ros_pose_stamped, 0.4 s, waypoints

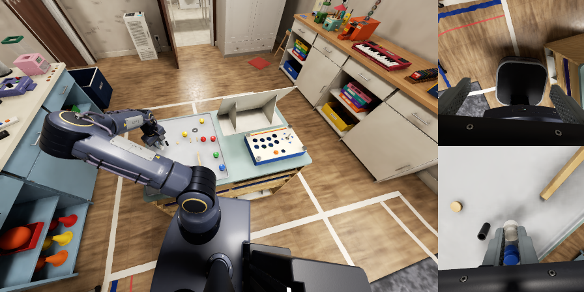R 365 -488 64, 0 -1 -100, 44 90 -1, 17. L 426 131 376, 0 0 -100, 0 -100 0, 110. Base. Head -83 57. Camera -18 -71 755, 6 -55 -83, -99 -12 0
right_pose: {position: {x: 0.3647, y: -0.4884, z: 0.0637}, orientation: {x: 0.226, y: 0.974, z: -0.003, w: 0.000}}
right_gripper: {position: 0.0169}
left_pose: {position: {x: 0.4256, y: 0.1315, z: 0.3764}, orientation: {x: -1.000, y: 0.000, z: 0.001, w: 0.000}}
left_gripper: {position: 0.1100}
base: {forward: 0.0000, left: 0.0000, turn_left: 0.000}
head: {pan: -1.451, tilt: 0.986}

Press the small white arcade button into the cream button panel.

right_pose: {position: {x: 0.2041, y: -0.5004, z: 0.0855}, orientation: {x: 0.227, y: 0.974, z: -0.002, w: 0.000}}
right_gripper: {position: 0.0000}
left_pose: {position: {x: 0.4252, y: 0.1314, z: 0.3763}, orientation: {x: -1.000, y: 0.000, z: 0.001, w: 0.000}}
head: {pan: -1.449, tilt: 0.986}
